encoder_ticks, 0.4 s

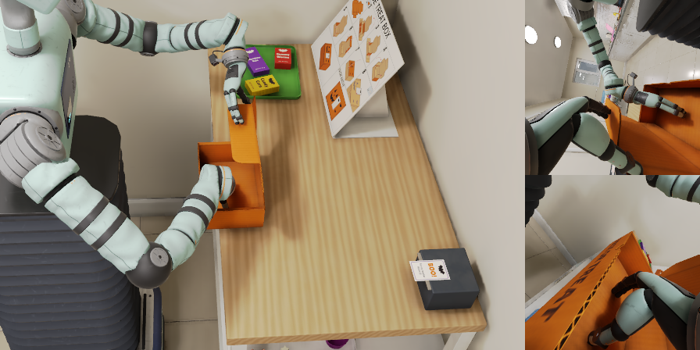R joints 46 39 -63 100 72 -53 -12, 426 -36 874, 25 -1 -97, 8 100 1, 67, tips 12 -1 104, 15 78 105, 3 79 105. L joints 39 34 -19 103 114 -86 -49, 466 74 1071, 40 -41 -82, 37 89 -26, 81, tips 15 9 104, 16 -90 104, 3 -90 105. Torso joints 330. Base. Camera 330 -1158 2190, 11 67 -73, 99 -9 6
2569,2492,1328,3190,2868,1443,1908,67,12,-1,104,15,78,105,3,79,105,2491,2438,1829,3222,3351,1064,1487,81,15,9,104,16,-90,104,3,-90,105,330,0,0,2048

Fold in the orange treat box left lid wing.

2568,2484,1322,3173,2867,1444,1898,65,13,1,104,17,79,105,3,79,105,2339,2380,1876,3315,3146,1187,1501,81,5,9,103,22,-86,105,3,-90,105,330,0,0,2048
